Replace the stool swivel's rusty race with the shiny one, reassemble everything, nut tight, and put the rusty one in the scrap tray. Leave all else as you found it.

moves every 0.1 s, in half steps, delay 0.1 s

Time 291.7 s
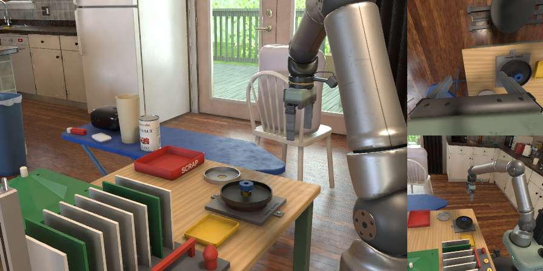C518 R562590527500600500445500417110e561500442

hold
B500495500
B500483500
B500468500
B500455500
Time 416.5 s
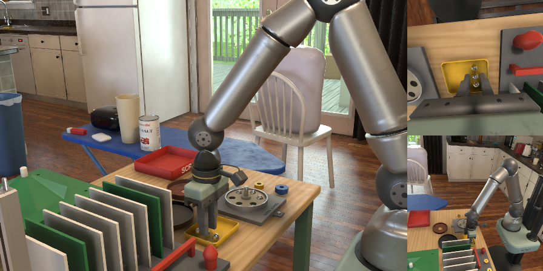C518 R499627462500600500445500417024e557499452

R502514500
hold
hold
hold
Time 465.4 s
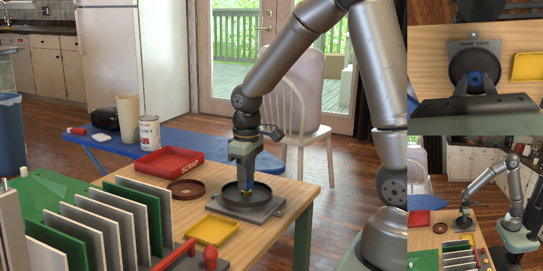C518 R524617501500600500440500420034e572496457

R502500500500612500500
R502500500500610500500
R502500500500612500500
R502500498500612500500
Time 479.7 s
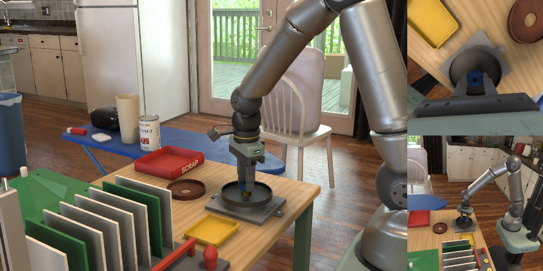C518 R524618501500600500465500594035e566496452

R500500500500496500500
hold
hold
hold
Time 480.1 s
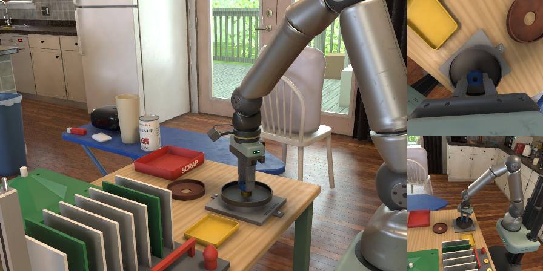C518 R524618501500600500464500593035e566496452

hold
R500500500500498500516
hold
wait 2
R500492500
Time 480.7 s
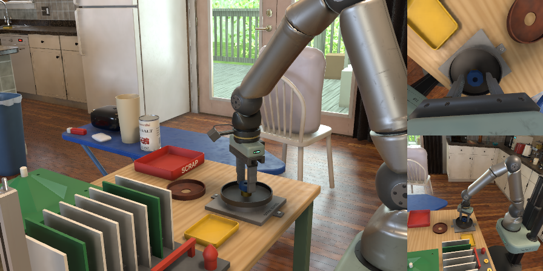C518 R524618501500600500464500593051e566496452

R500472500
R485466511500484500500
R456482535500454500500
R434498555500428500500
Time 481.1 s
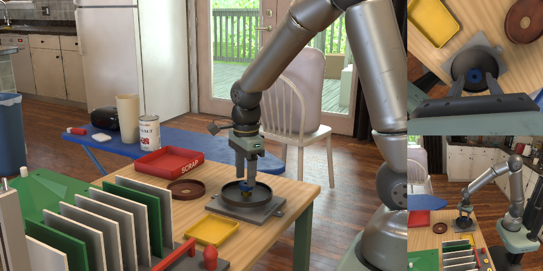C518 R521613503500600500454500589051e566496452

R424502562500410500500
R423508564500404500500
R424520562500402500500
R438536553500412500500
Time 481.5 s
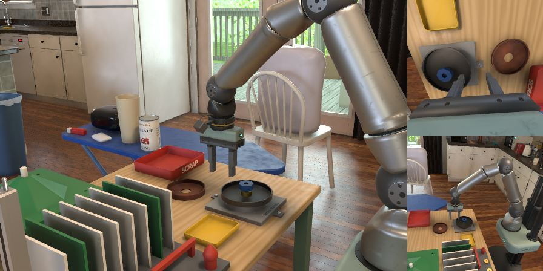C518 R507613515500600500413500548051e557502461

R456556535500436500500
R477556520500464502500
R490530507500484502500
hold
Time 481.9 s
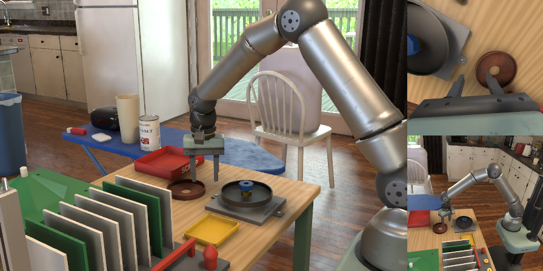C518 R497624524500600500400500500051e549511473

hold
hold
R502502502500502500474
R502506504
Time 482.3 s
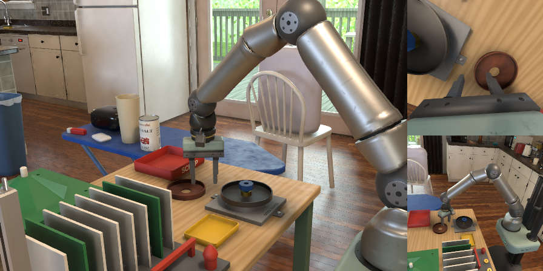C518 R496625524500600500400500499045e549512473

R500514502500500500500
R500520500
R500522500
R500520500
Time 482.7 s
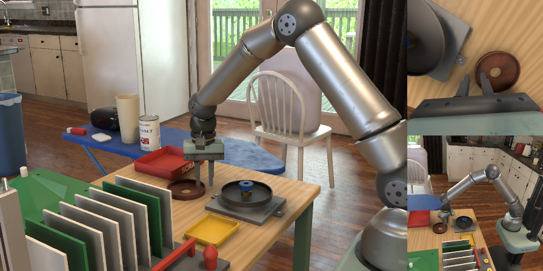C518 R497628524500600500400500499025e547513475

R500512500
hold
hold
R500500500500500500476
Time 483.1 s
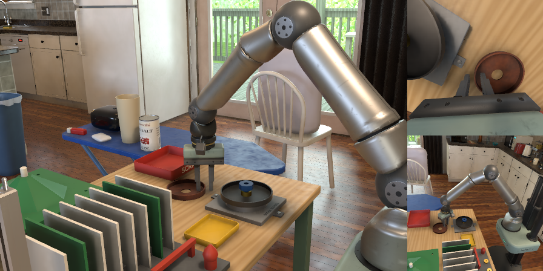C518 R497630524500600500400500499025e547514475

hold
hold
hold
R500498500
R500482500
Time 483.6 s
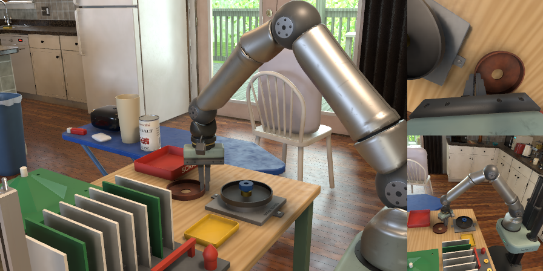C518 R497630524500600500400500499003e547514475

R498462502
R492442521
R483432543
R473446570
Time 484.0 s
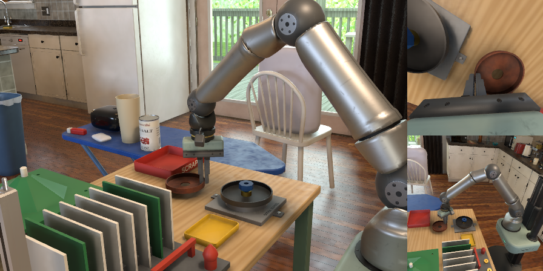C518 R496623526501600500400501499003e548512474

R464470589
R461490599
R461496599
R461502601
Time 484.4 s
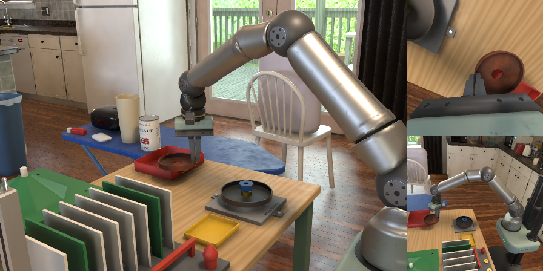C518 R489615544501600499400501499003e544521483

R459506599
R464518587
R473530568
R485536539
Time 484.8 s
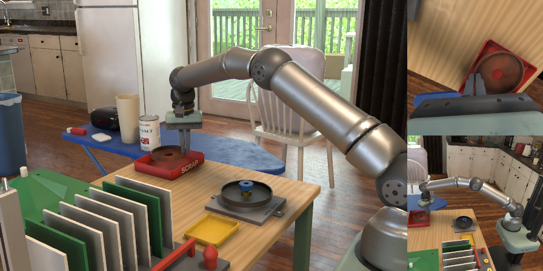C518 R480618567501600499400501499003e536549500

R493538513
R498536500
R500536500
R500520500
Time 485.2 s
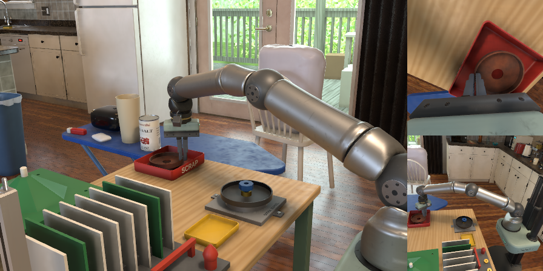C518 R479626570501600500400501499004e535553501

R498504500
hold
hold
R500500500500500500521
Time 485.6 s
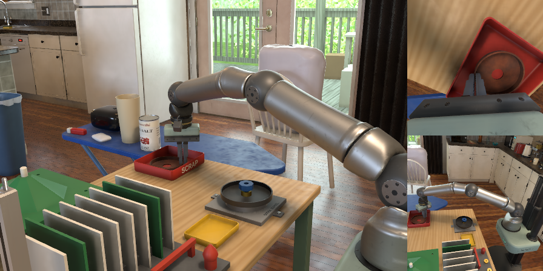C518 R479629570500600500400500499004e535554501

hold
hold
hold
R500492500
R500474500
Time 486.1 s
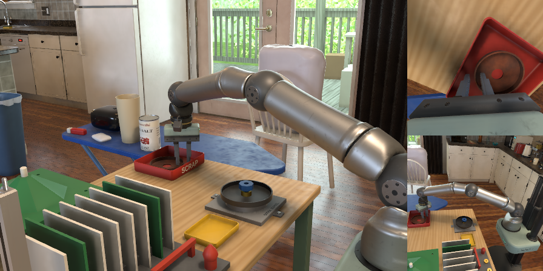C518 R479629570500600500400500499025e535554501

R500454500
R500438500
R500448500
R500476500
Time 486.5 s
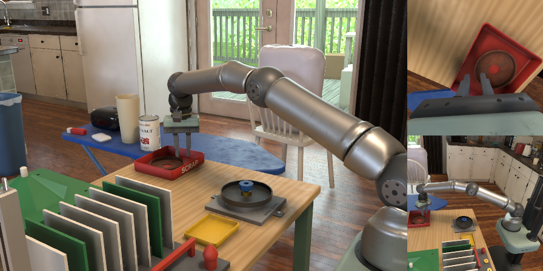C518 R479620570500600500400500499025e536551501

hold
R500500500
hold
R507484491500500500540
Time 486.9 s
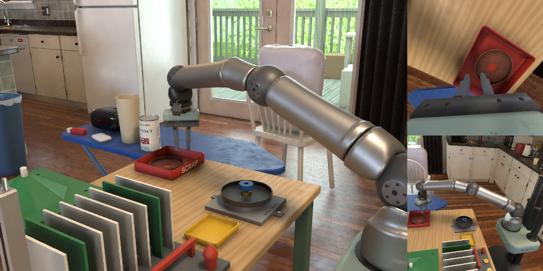C518 R479616570500600500400500499025e536551500

R520456476500500500540
R528434466500500500540
R529428464500500500540
R530432466500500500531
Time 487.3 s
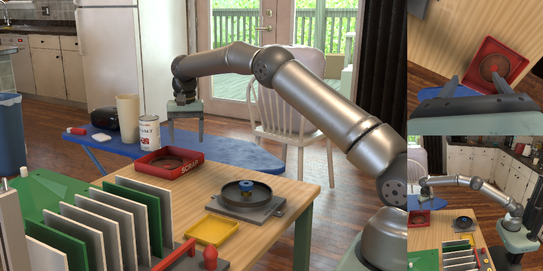C518 R483606565500600500400500499094e539539496

R530434468
R522452476
R511478489
hold
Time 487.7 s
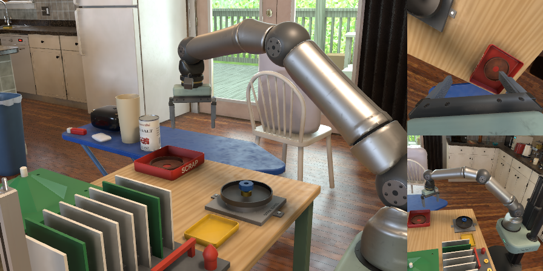C518 R489594558500600500400500499110e545525489

hold
hold
hold
hold
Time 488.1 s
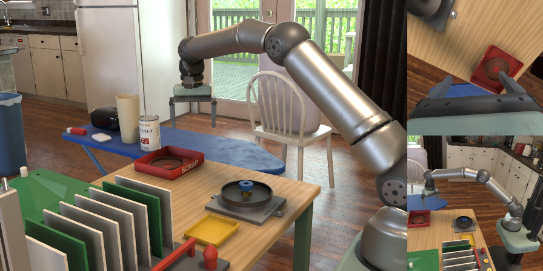C518 R489594559500600500400500499110e545525489

hold
hold
hold
hold
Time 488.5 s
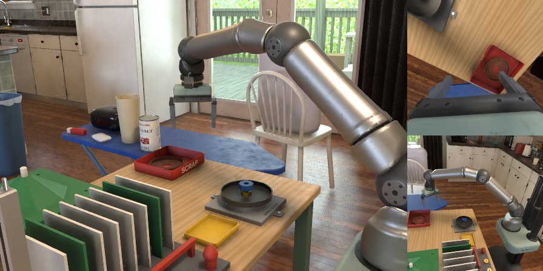C518 R489594559500600500400500499110e545525489

done
